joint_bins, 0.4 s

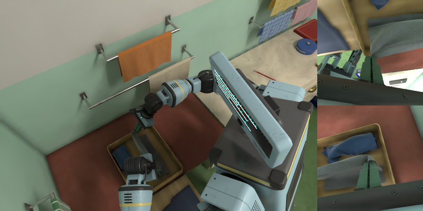R joints 99 6 -79 74 75 -62 0, 574 119 160, 22 51 -83, 91 -41 -1, 2. L joints 79 64 -54 124 -75 88 99, 361 229 178, -19 -41 -89, 70 -69 17, 2. Torso joints 444. Base. Camera 142 491 1220, 33 -45 -83, -83 -56 -3

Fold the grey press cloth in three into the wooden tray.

134 157 135 171 133 115 141 0 144 113 129 141 145 129 159 0 129 128 128 128
